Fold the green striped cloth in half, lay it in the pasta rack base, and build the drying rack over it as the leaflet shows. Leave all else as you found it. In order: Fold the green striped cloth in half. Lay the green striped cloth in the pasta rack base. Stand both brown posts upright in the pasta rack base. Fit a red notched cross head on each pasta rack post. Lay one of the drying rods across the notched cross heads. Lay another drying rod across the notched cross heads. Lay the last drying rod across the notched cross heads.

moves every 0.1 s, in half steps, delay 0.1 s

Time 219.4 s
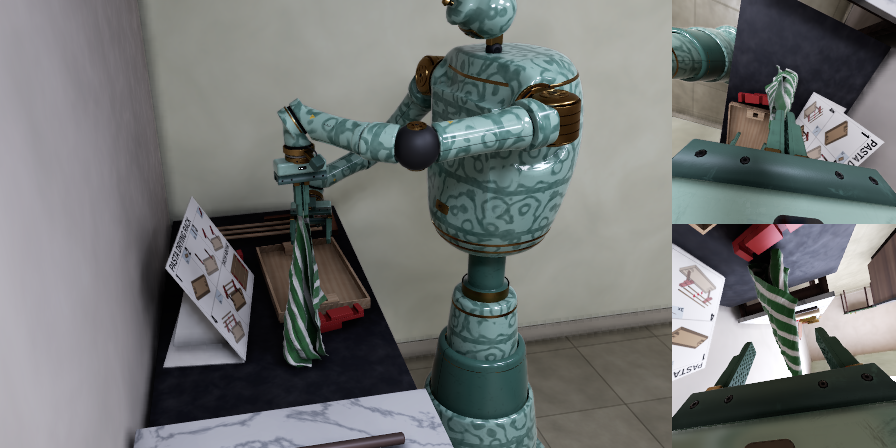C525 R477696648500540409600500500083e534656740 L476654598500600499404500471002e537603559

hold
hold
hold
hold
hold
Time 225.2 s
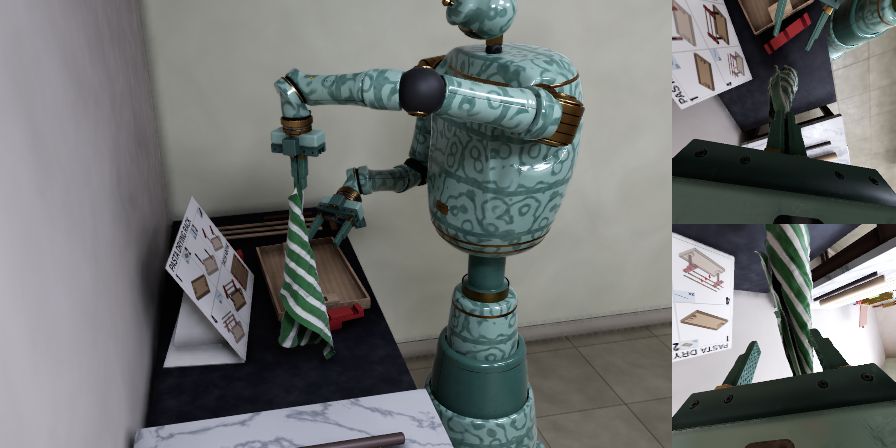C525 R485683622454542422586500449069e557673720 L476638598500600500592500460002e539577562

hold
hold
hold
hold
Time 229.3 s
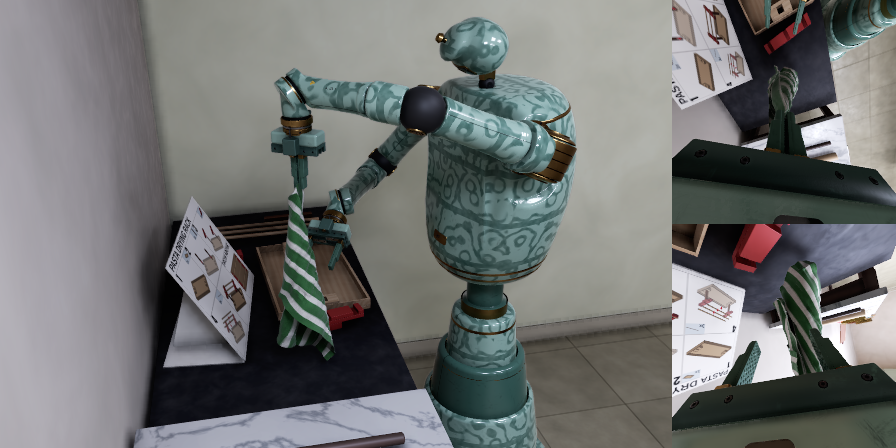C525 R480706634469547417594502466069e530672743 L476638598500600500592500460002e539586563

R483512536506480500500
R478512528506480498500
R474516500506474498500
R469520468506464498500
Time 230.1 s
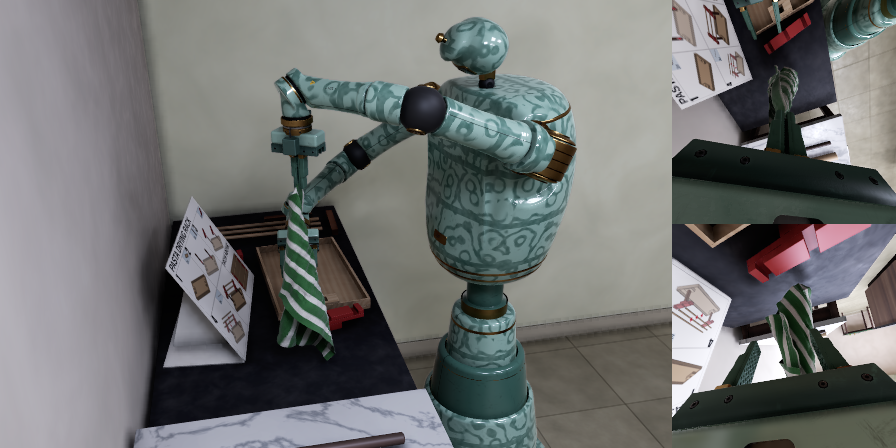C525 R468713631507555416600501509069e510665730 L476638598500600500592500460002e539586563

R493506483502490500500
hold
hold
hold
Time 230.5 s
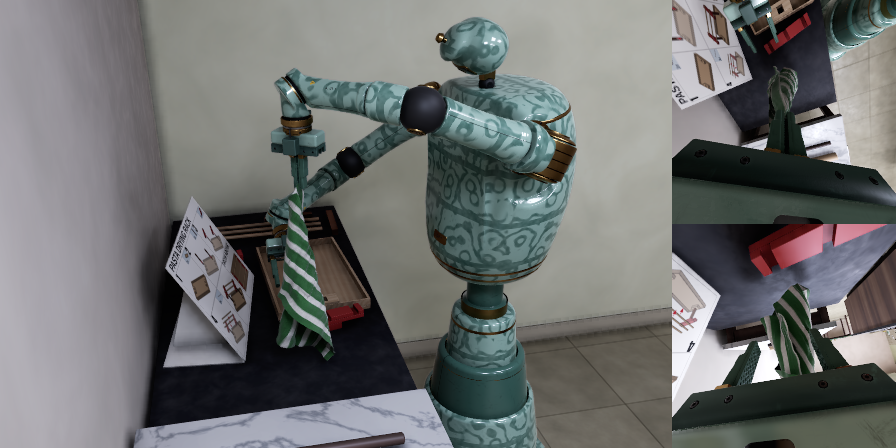C525 R465715626516556419598500519069e506666720 L476638599500600500592500460002e539586563

hold
hold
hold
hold
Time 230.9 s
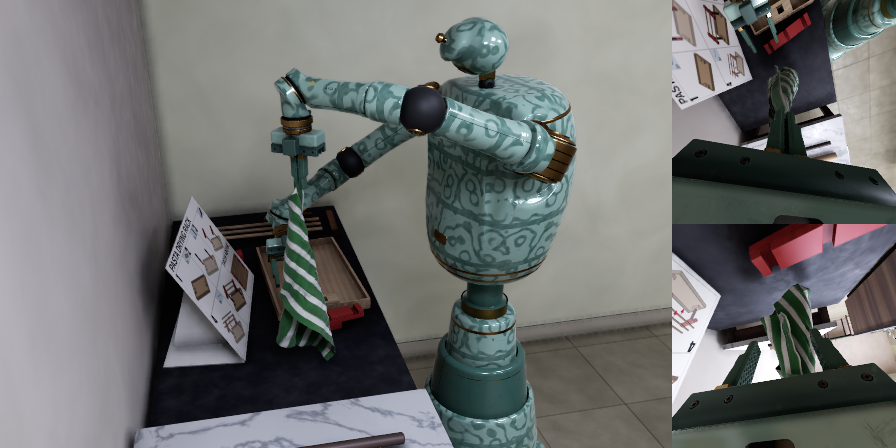C525 R465715626515556419598500519069e506666721 L476638598500600500592500460002e539586563

hold
hold
hold
hold
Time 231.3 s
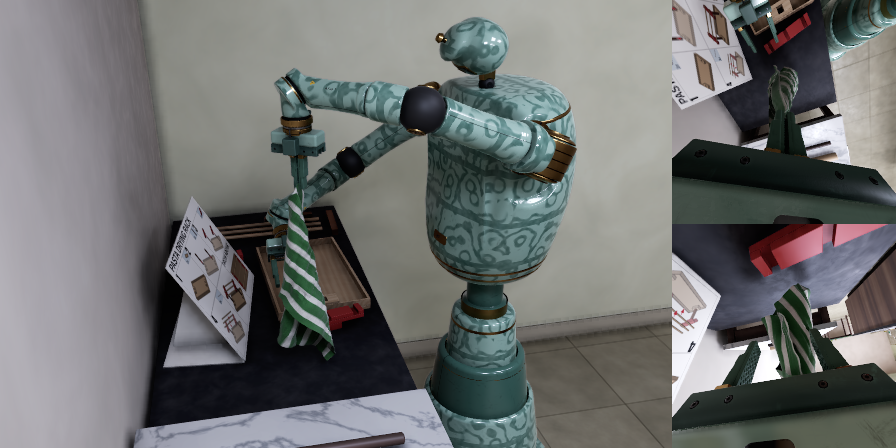C525 R465715626515556419598500519069e506666721 L476638598500600500592500460002e539586563

hold
hold
hold
hold
R501504492502498500486
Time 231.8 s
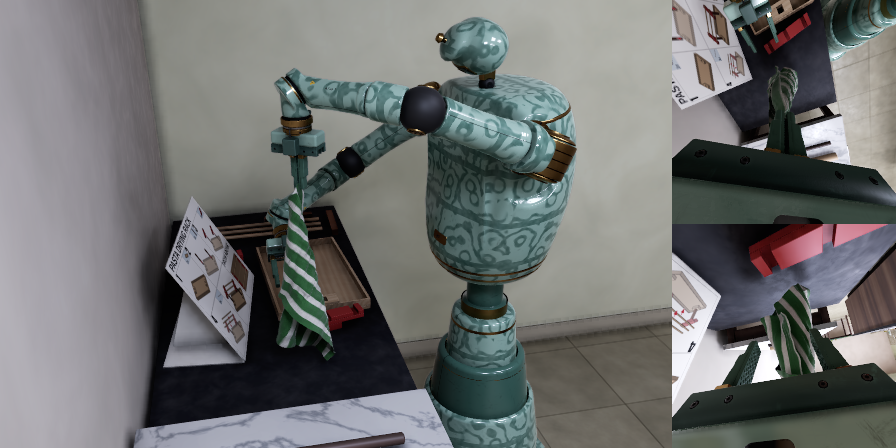C525 R465715626515556419598500519069e506666721 L476638598500600500592500460002e539586563

R504512482506496500500
R509524465508492499500
R512532453510490499500
R514534447508490499500
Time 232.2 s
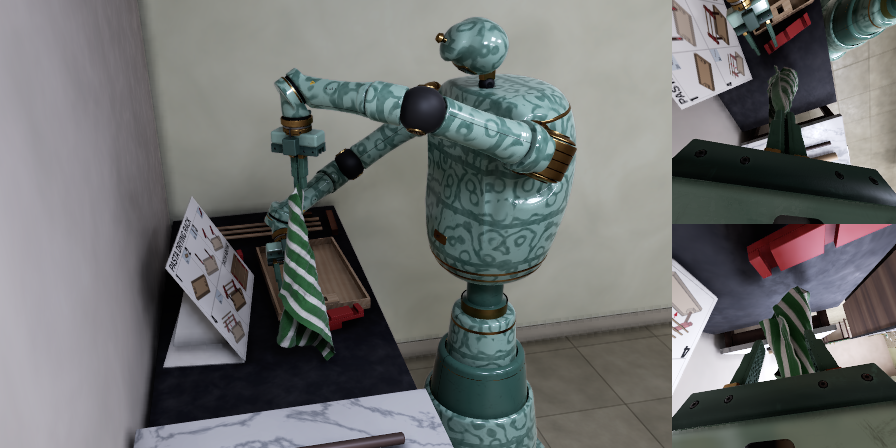C525 R466717622518559421598499522055e505666716 L476638599500600500592500460002e539586563

R514534449506494500500
R514530453504498502500
R516524456
R513518463
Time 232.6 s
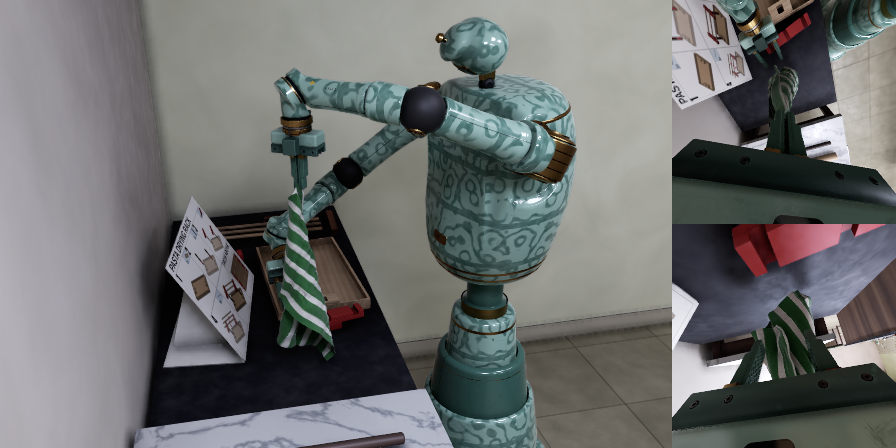C525 R469725610522562425596498527055e504669701 L476638598500600500592500460002e539586563

R511516469500500500460
R506510479500500500460
R503504490500500500460
R502500498500500500484
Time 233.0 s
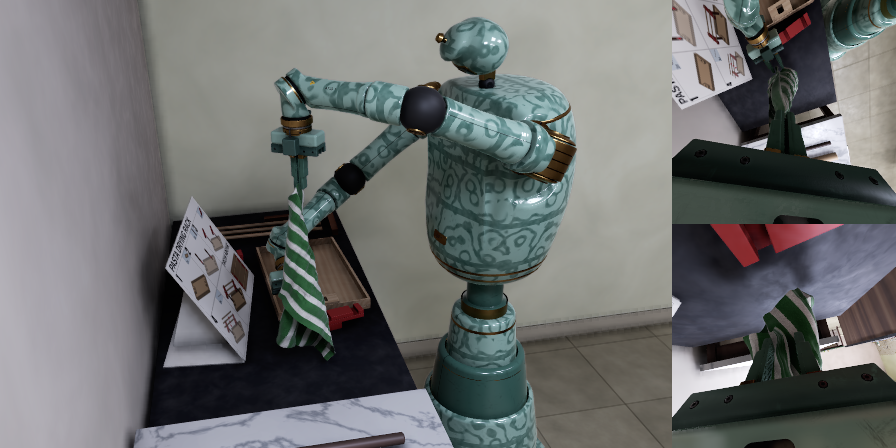C525 R471728604522562425596498527016e505670696 L476638598500600500592500460002e539586563

hold
hold
R500500500
hold
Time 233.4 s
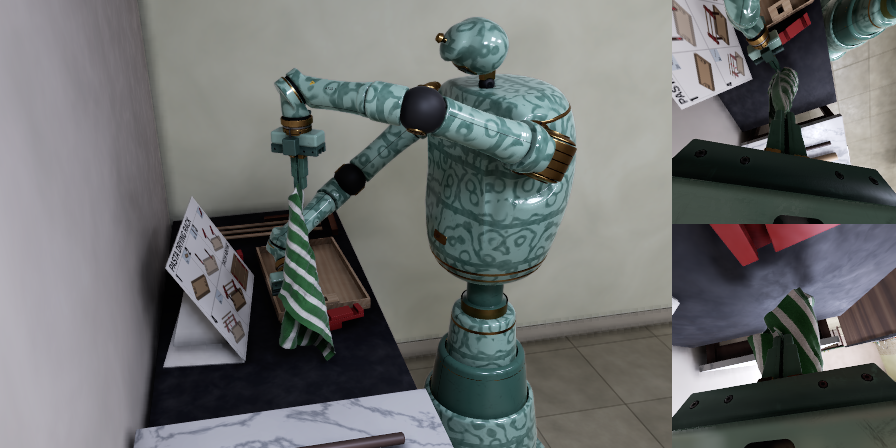C525 R471728604522562425596498527002e505670696 L476638598500600500592500460002e539586563

hold
hold
hold
hold
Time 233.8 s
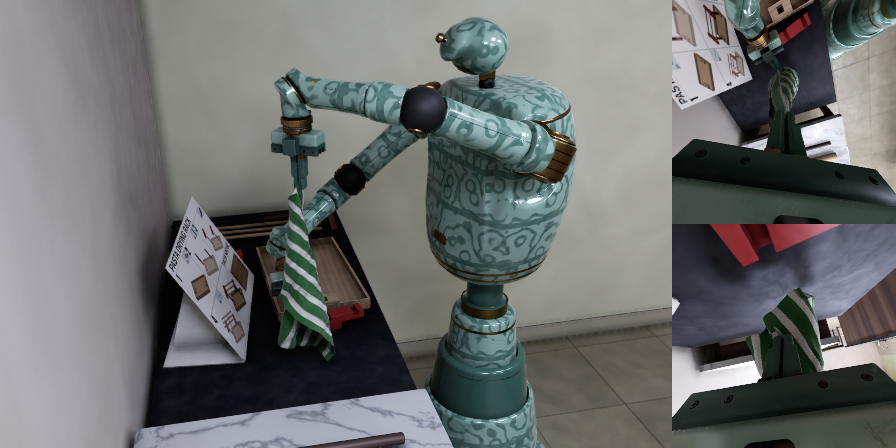C525 R471728604522562425596498527002e505670695 L476638598500600500592500460002e539586563

hold
B500505495
B500514485
B500526471
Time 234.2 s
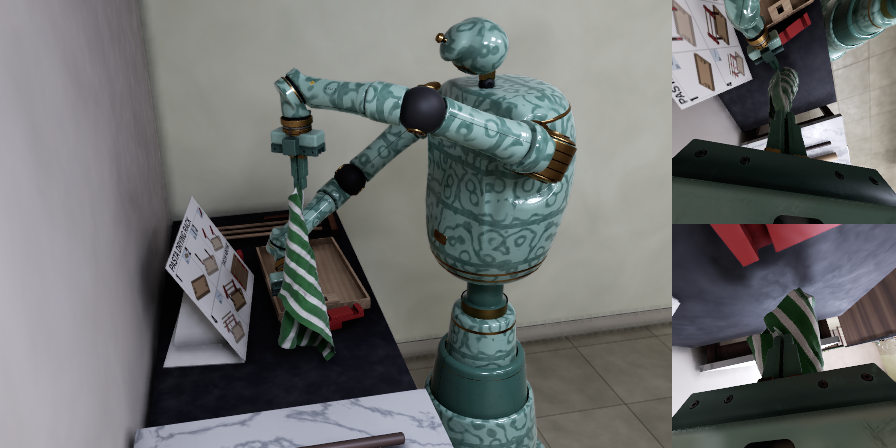C525 R471728604522562425596498527002e505670695 L476638599500600500592500460002e539586563

B501537459
B502546450
B502552444
B502555440
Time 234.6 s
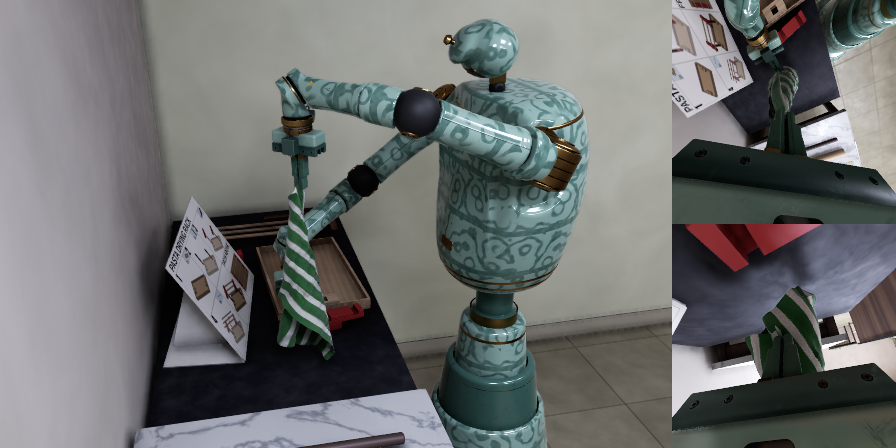C525 R472728604512562423599498514002e520670689 L477638598500600500586500448002e534586554

B502556440
B502553443
B502547449
B502538458
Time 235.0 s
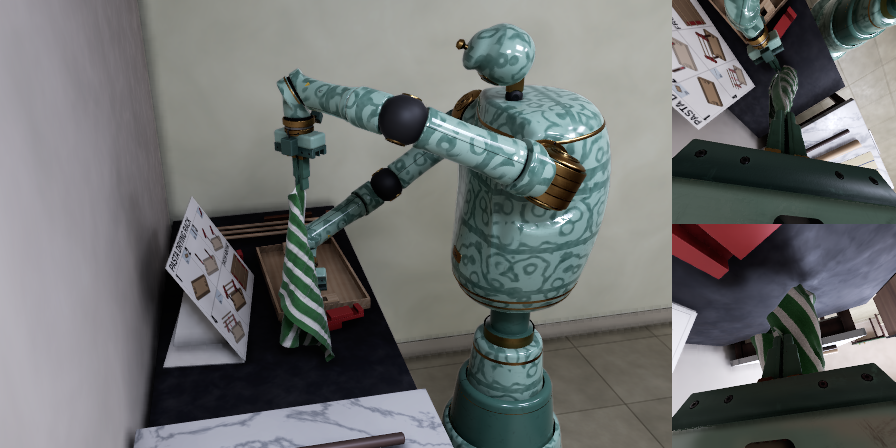C525 R474728604500562422600498499002e532670682 L477638597500600500577500436002e528586546

B501527470
B500516483
hold
hold
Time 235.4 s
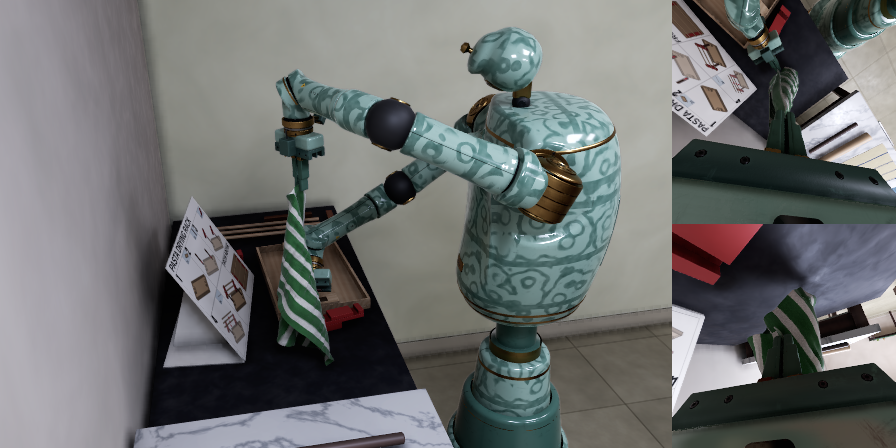C525 R474728604493562422599498489002e540670676 L477638596500600500570500429002e523586541

hold
hold
hold
hold
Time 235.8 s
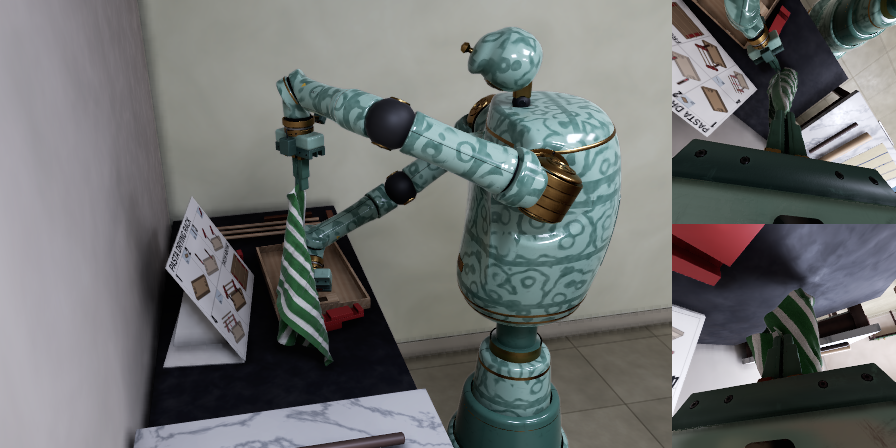C525 R474728604493562422599498489002e540670676 L477638597500600500571500429002e523586541

hold
hold
hold
R502498498 L500500498
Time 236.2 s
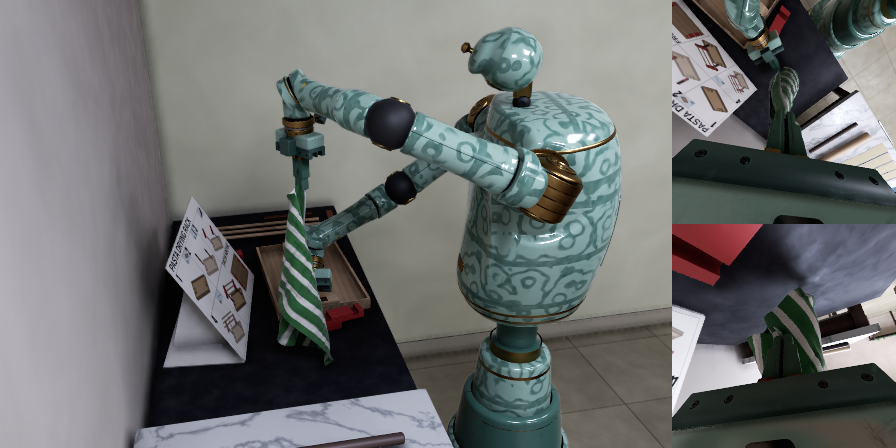C525 R474728604493562422599498489002e540670676 L477638597500600500571500429002e523586541

R510494495502502498500 L497502492502504502500
R519490488506504498500 L493506483504508502500
R536480477512508495500 L483512465508514503500
R550472468515510491500 L476520450512518505500
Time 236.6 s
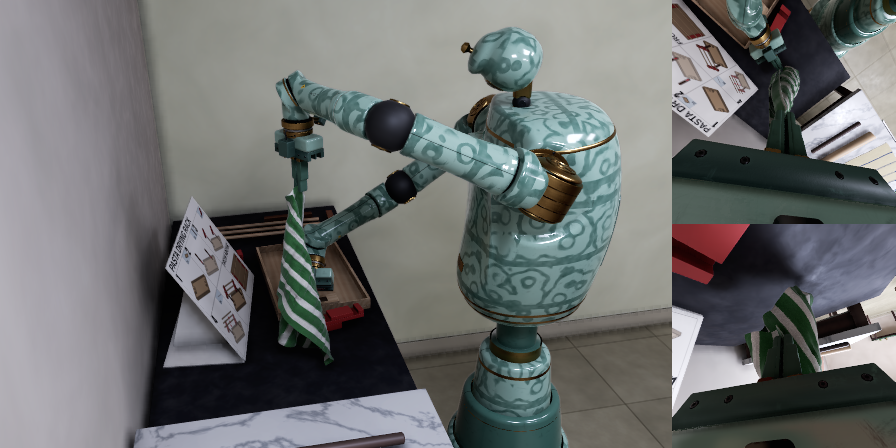C525 R476728603493564423599497488002e541670678 L476639595499600501569501427002e522587538

R561466463517512489500 L471524440515522507500
R565464460519512488500 L471524438515522509500
R567464460519514488500 L469526438515522509500
R567462458521514488500 L469526438515524507500
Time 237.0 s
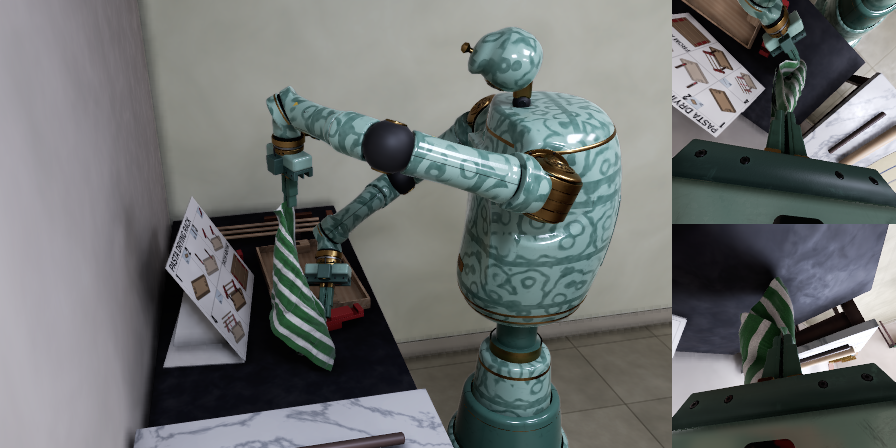C525 R488721595491573432597492479002e540665685 L470643584496599511557512419002e521593524

R567456456521514488500 L469532438513524509500
R565452457521516488500 L469538436513524511500
R566446454521518490500 L469544436515524513500
R568442452521518490500 L469546436515526513500
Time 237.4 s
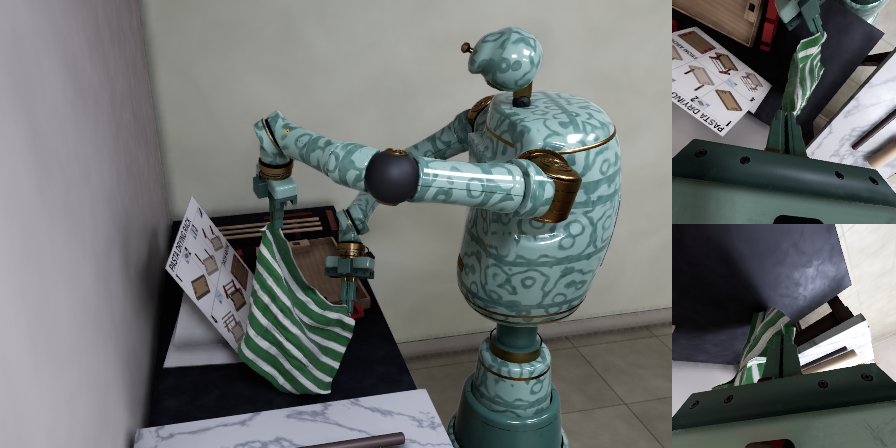C525 R501712586490583445594489467002e534660683 L463650571492597522541524412002e521602510

R568440452521518490500 L469548436515526515500
R568440452521518490500 L468548434513524515500
R564436449523518492500 L476550434513524515500
R557434443525520492500 L485550435515526517500
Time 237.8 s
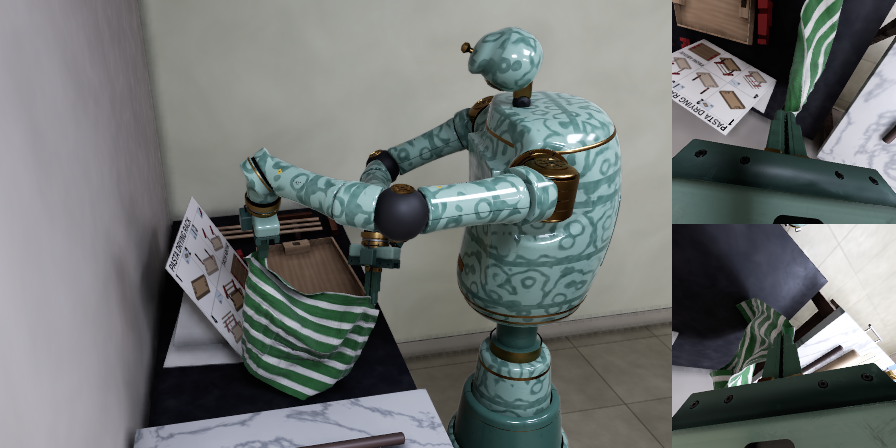C525 R515700576489591459588489454002e526652671 L456660557488593535522537410002e524614500

R549432436525522492500 L495552434516528521500
R543434434526524494500 L501556436516528523500
R534444445522522494500 L504556448514524521500
R525462466518520495500 L505556465511520517500
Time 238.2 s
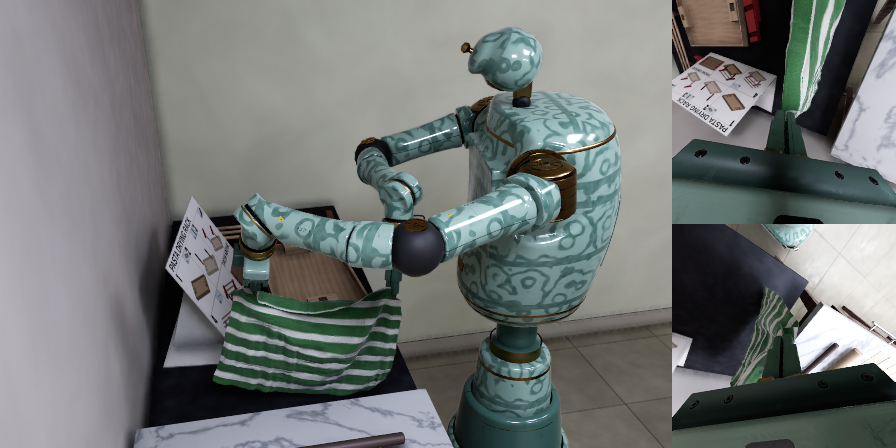C525 R526687563489597478579495439002e519635646 L454672543484586547499548412002e530626490

R508494501507516493500 L502556498507514509500
R493526535499514492500 L498558526504508506500
R483548558493510491500 L494558547e486526525
R481556566493508491500 L492558553
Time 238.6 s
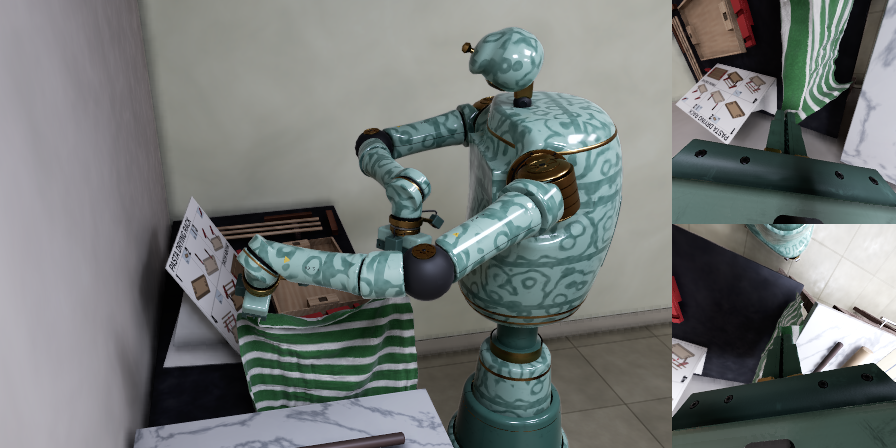C525 R528684562492599486571496430002e519630640 L454684541482582555485553416002e533634489

R481558566493508493500 L494556553
R483560564493510493500 L496558550
R483560564491510493500e521558583 L496558550
R481560564491510493500e527558582 L494558551
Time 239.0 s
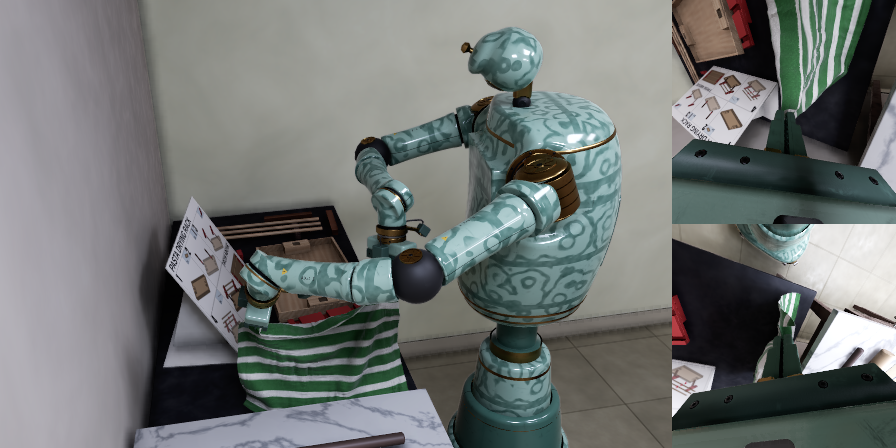C525 R524697575497598482566488426002e520640657 L453697551482582555485553416002e530640496

R481560564489510493500 L496560550
R483560562489510493500 L498560546
R483560560489512493500 L498560544
R481562560489512493500 L500560546
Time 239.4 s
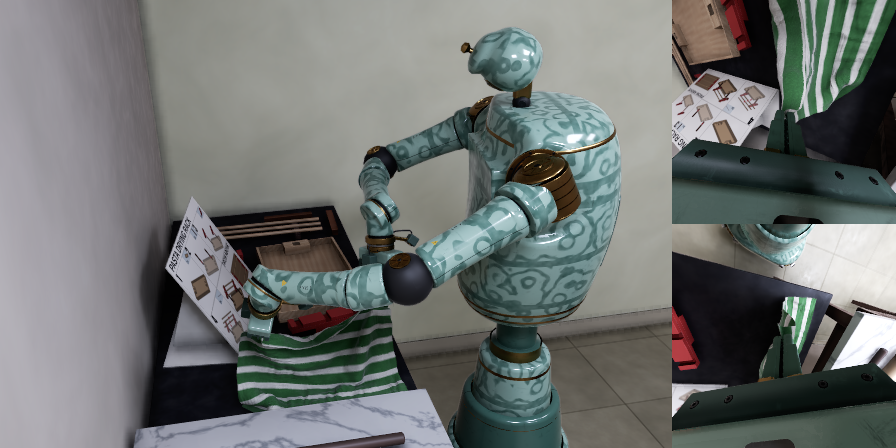C525 R520710589500597474560479422002e527652674 L452709562482582555485553416002e527647506

R481562562487512491500 L498560548
R483562560487512491500 L498558546
R483564558487512493500 L500552544
R484566553487512493500 L503546540
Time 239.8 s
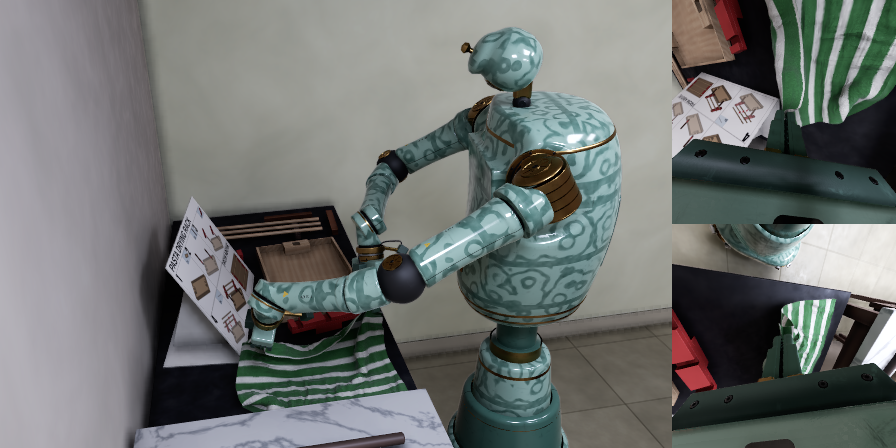C525 R516725603504593465550467420002e539660690 L452724573482582555485553417002e526654523

R486568551487512493500 L505540538
R486570547487514493500 L507534536
R488566543487514493500 L507526532
R489556537487510493538 L506522528500500500538
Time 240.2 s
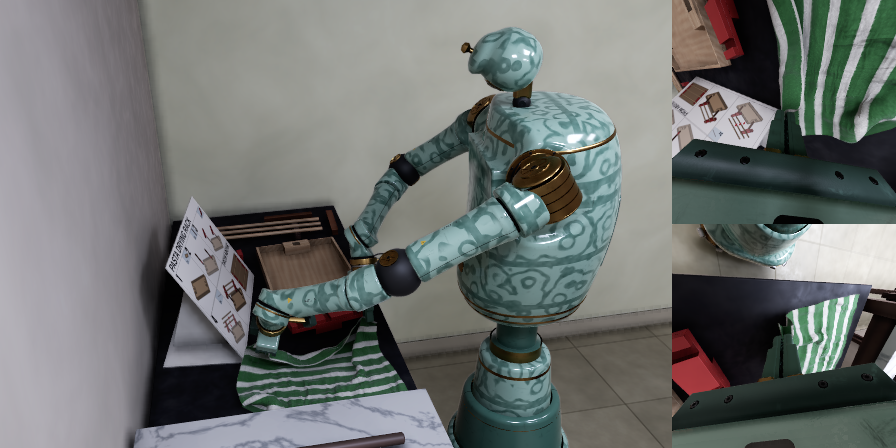C525 R513739613506589456541457419002e547666695 L453732581482582555485553416002e526657534

R492538525492506497500 L505514518
R495520512496504498500 L505508510
R500506502498502500500
L500500500
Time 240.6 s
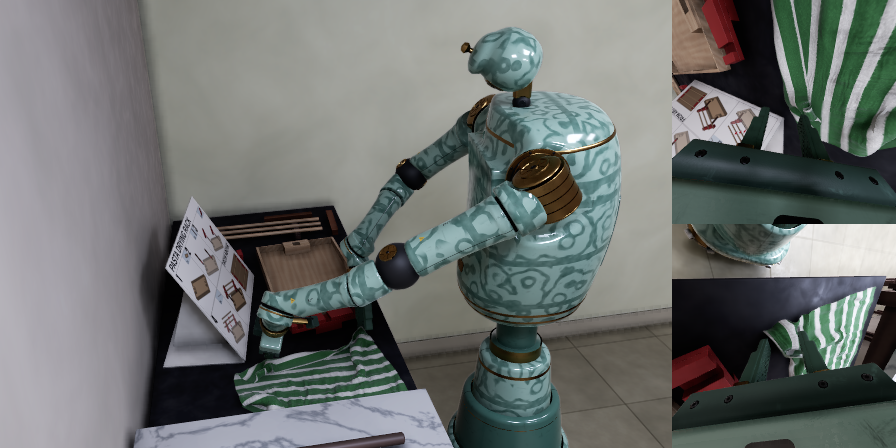C525 R511747618506587451536452420040e549668696 L454735584482582555485553416040e526658539

R502500500
hold
hold
hold
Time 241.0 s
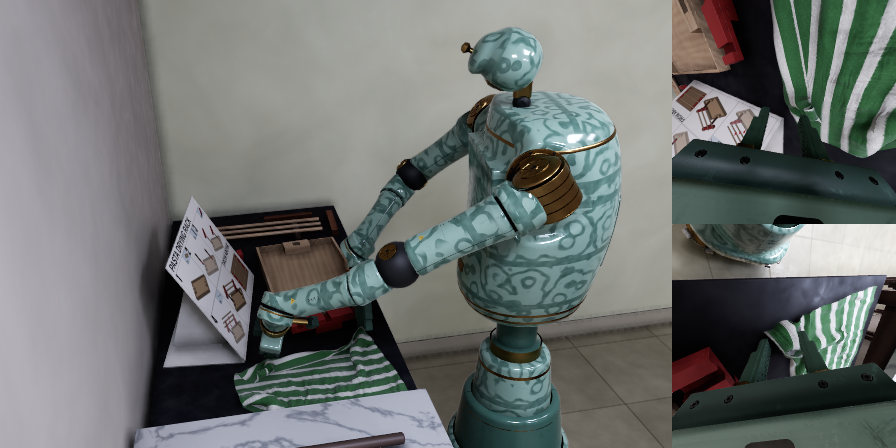C525 R511747618506587450536452420040e550668696 L453735584482582555485553416040e526657540

hold
R500492502 L502494498
R500484504 L503486494
R499472510 L505474488
R499462514 L507464483e498486430
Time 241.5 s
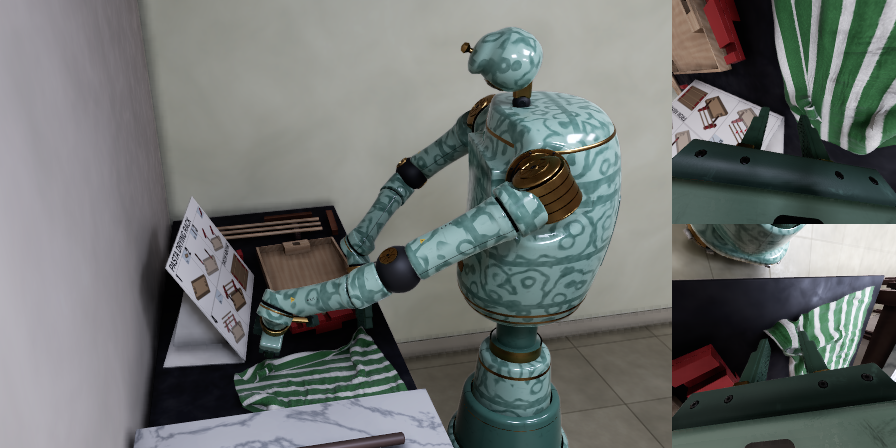C525 R511745619506587450536452420040e549667697 L454733583482582555485553416040e526658535

R498454518 L508456481
R498452518 L510454479500502500500
R497452516 L510454479
R497454516502496502500 L512456479498504500500
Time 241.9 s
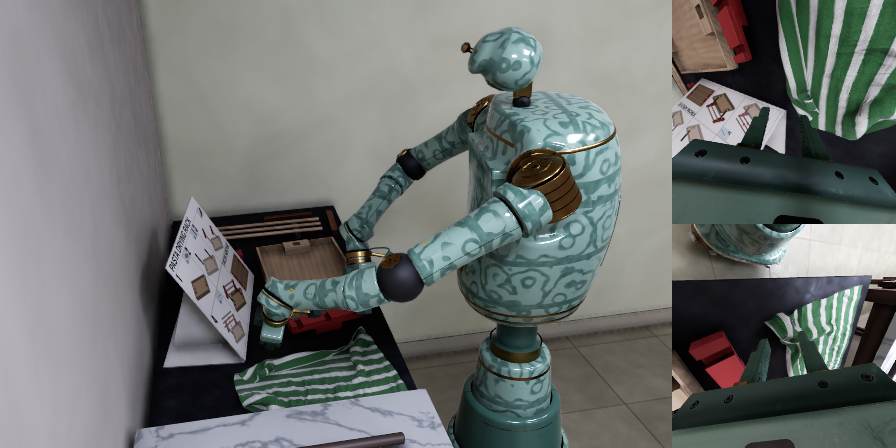C525 R511734623505587451536452420040e550661703 L455723579482582555485553416040e526653518

R497462512504488506500 L527466482492510503500
R497470506507478511500 L545478482487518507500
R498480500509466517500 L563490483481526510500
R496484498514458521500 L577498482477532510500
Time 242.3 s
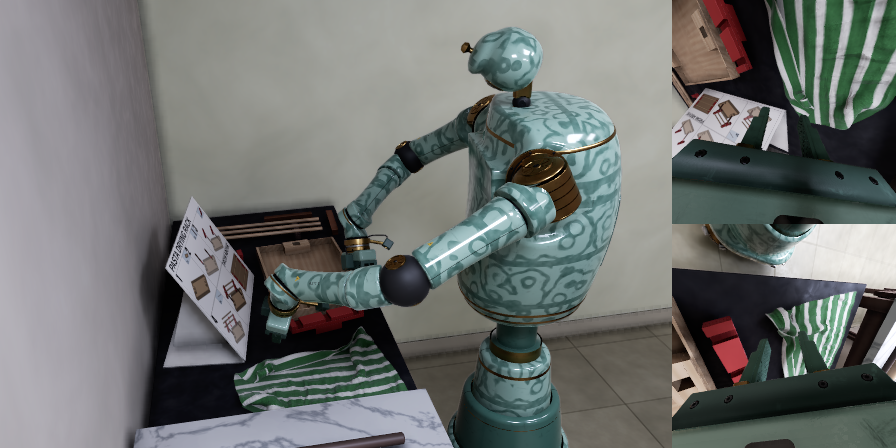C525 R510727625505589456551459424040e548657705 L464718575484586549473544414040e528649507

R496486496516452523500 L583500483475536510500
R494488497516452523500 L583502483475538510500
R494490497516452521500 L583504483475538508500e507476469
R494490497516452519500 L583506483474540506500
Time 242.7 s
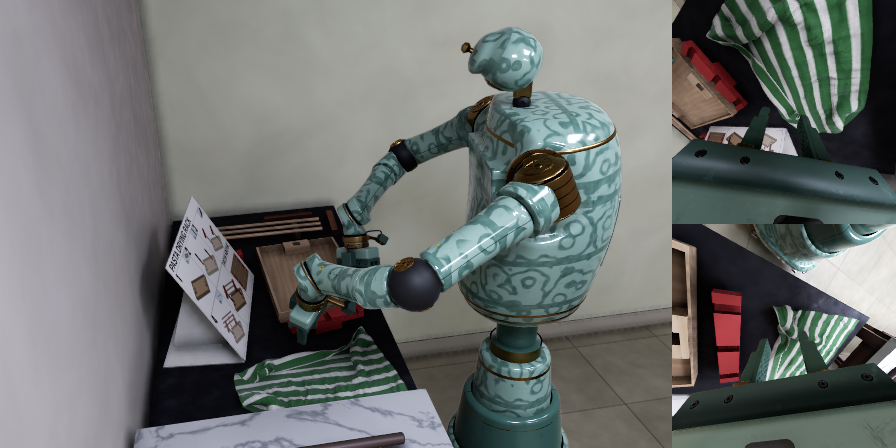C525 R509725624504595468580478444040e543655701 L481718571488592536448525419040e530644498

R496498496515450515500 L583512481474540506500
R496506496515450515500 L583520481474540504500
R494514497517450513500 L583530481474542502500
R494520497517450513500 L581534483476542500500
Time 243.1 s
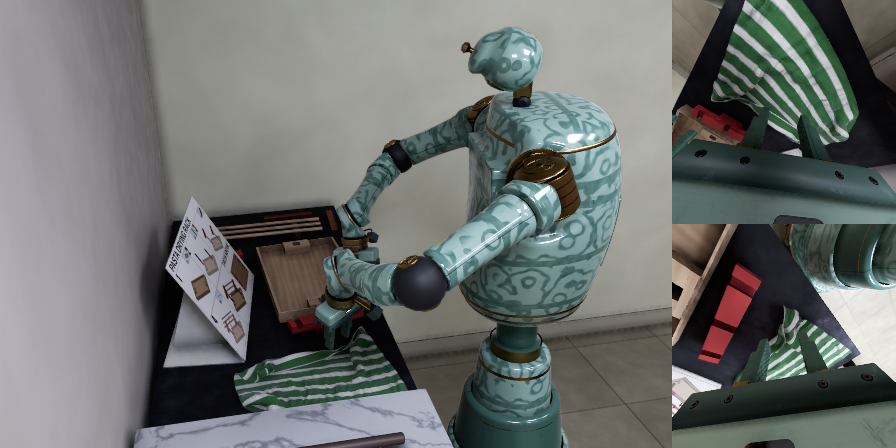C525 R507726623503598481596492475040e538654696 L498722567493597522425509434040e532643495

R496522496517450511500 L581536483478542500500
R496522498517450509500 L581536483478540498500
R496522498517452507500 L579534483478538498500
R496520498514456505500 L571530486480536496500
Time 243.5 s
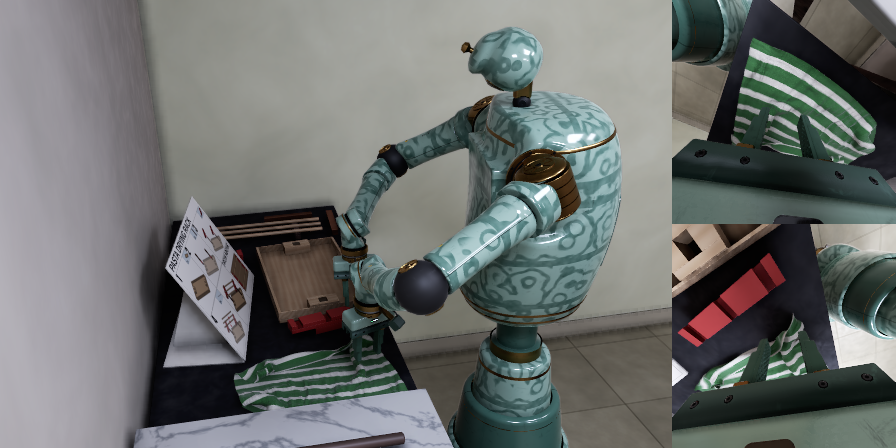C525 R506730623502600493600499507040e535655690 L513729564497600509411501455040e532645495

R496514498510466503500 L553522490486528497500
R498508498506478503500 L536514493492518497500
L518506497496508498500
L506502500
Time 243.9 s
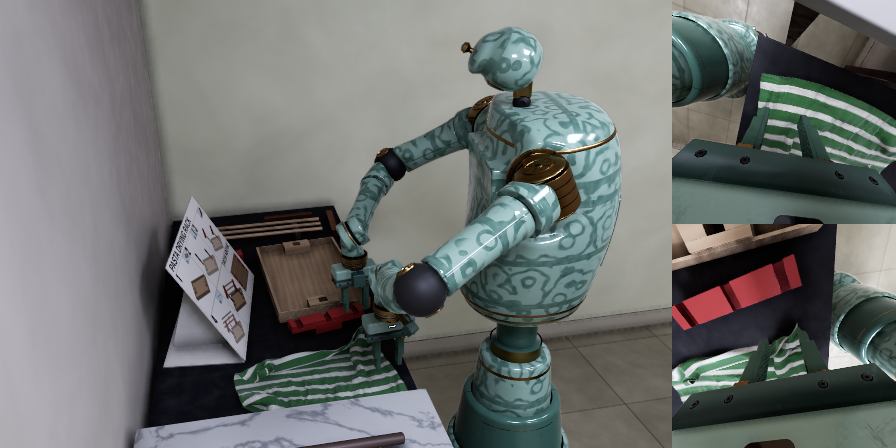C525 R505733622500600500596500528040e533656685 L523734562500600500404500472040e532647497

R500500500500500500500
hold
hold
R504504498 L504504500500496500500
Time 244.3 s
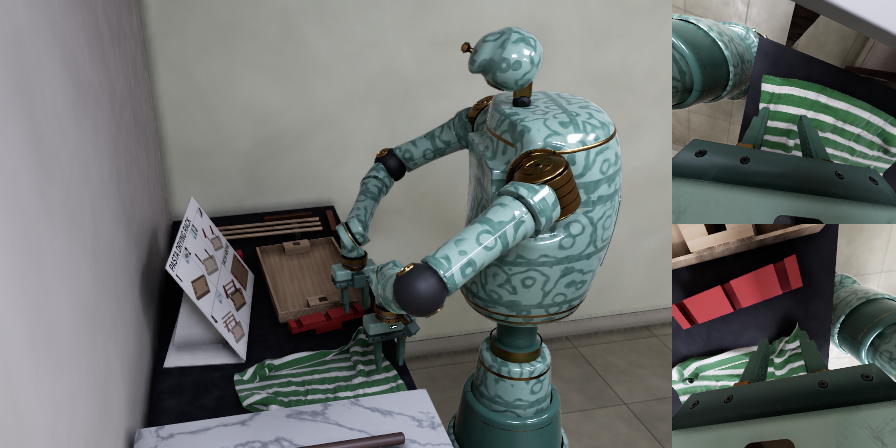C525 R505733622500600500596500528040e533656685 L523734562499600500404499472040e532647497

R508512495500498500500 L510512497500490500500
R515526491500496500500 L520524494500480500500
R521536488500494502500 L527534492500472500500
R521542486500494502500 L531542491500468500500
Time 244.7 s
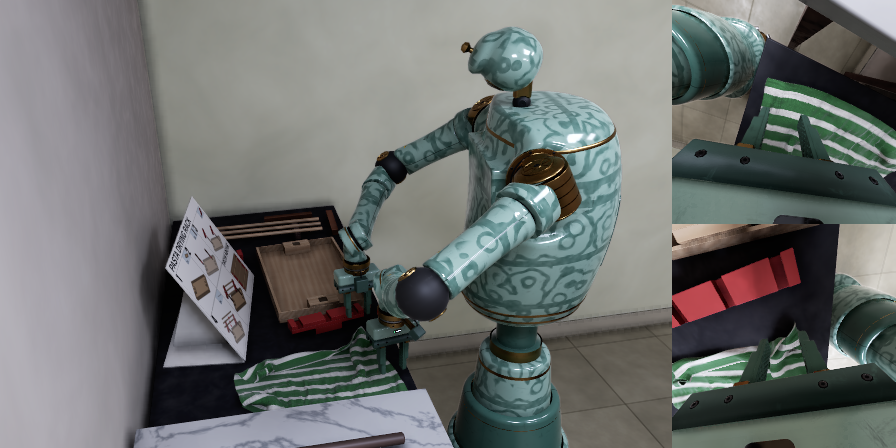C525 R507737621500600500595500530040e534658684 L526737561500600500407500462040e533649497

R521544486500494502500 L532544493500470500500
R515542489 L524544496500476500500
R512542495500498500500 L516542497500484502500e511522507
R506536498 L506538498
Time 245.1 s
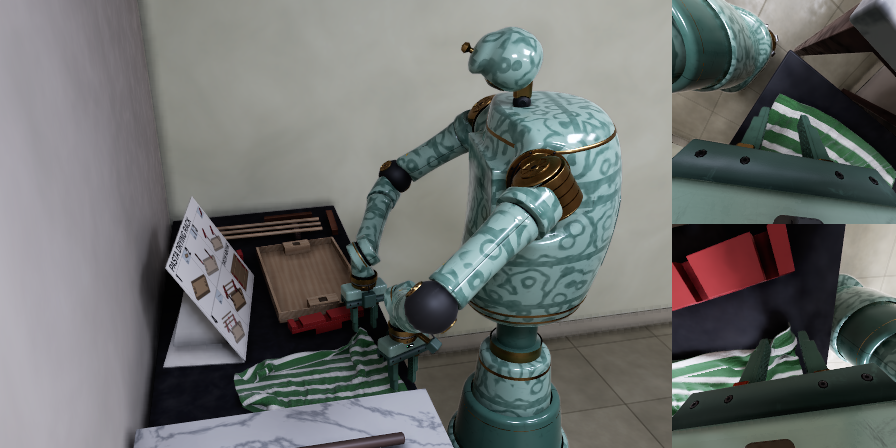C525 R511748618499600500594500534040e537664680 L532748560500600499417499444040e537657497

R502532500 L502532500500498500500
R500524500 L502524500
R500518500 L502518500
R500510500 L500510500
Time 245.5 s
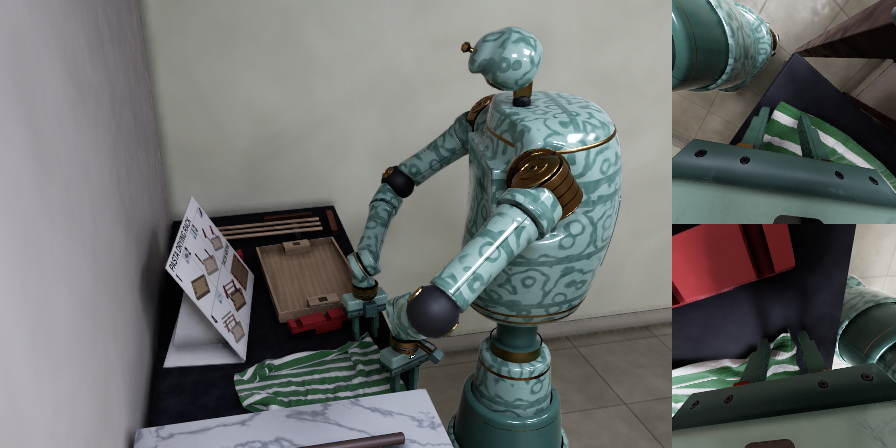C525 R511753618500600500594500534040e538667678 L532753559500600499418499443040e538659499

R500506500 L500506500
hold
hold
R502504500500500500490 L500504500500500500460
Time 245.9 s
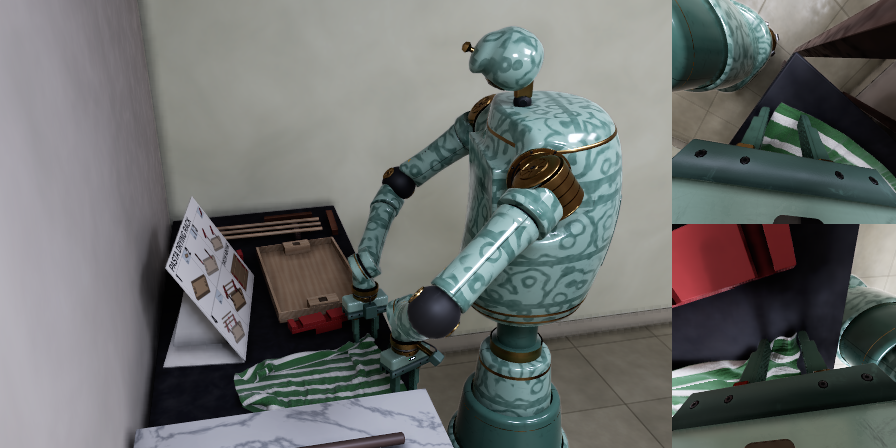C525 R511754618499600500594501534039e538667678 L532754559499600499418499443040e538660499

R502504500500500500490
R502504502500500500490
R502504502500500498490
R502504502502500498490
